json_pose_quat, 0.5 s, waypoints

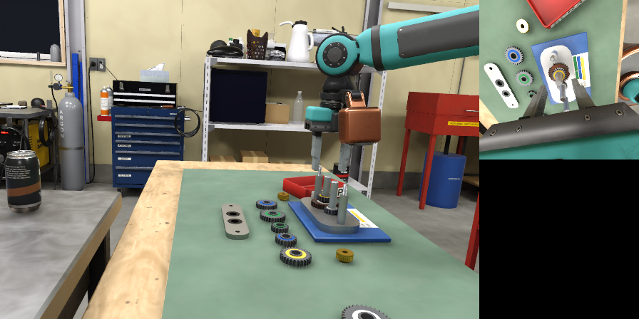R 433 -545 934, 1 0 -100, -94 33 0, 48. Camera 951 54 1098, -44 -87 -21, -90 44 5
{"arm": {"position": [0.433, -0.545, 0.934], "rotation": [0.004, -0.578, 0.816, 0.000], "gripper": 0.048}}

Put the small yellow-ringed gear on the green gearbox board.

{"arm": {"position": [0.433, -0.545, 0.869]}}
